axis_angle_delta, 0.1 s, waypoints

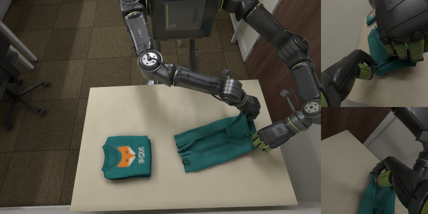R 469 239 53, 10 3 -99, -5 100 3, 0, tips 10 52 118, 21 56 125, 4 61 127, -13 52 122, -27 53 109. L 595 273 52, 7 -4 -100, -33 94 -6, 0, tips 13 -47 121, 22 -58 125, 3 -59 125, -13 -54 122, -28 -55 109. Base. Camera 780 -94 780, -44 -3 -90, 3 100 -4

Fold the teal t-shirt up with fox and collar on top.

right position: 0.0 -1.8 4.0; rotation: -0.87 0.34 -0.35 1.3; thumb: 1.0 2.6 -1.7; index: -0.1 -2.2 -1.1; middle: 0.2 -1.6 -0.8; ring: 0.0 -0.1 0.0; little: 0.0 0.0 0.0
left position: 0.4 -1.7 3.6; rotation: -0.30 0.80 -0.52 2.0; thumb: 0.8 -3.3 -2.1; index: -0.2 2.1 -1.0; middle: 0.2 1.2 -0.6; ring: 0.0 -0.1 0.0; little: 0.0 0.0 0.0
base: 0.0 0.0 0.0
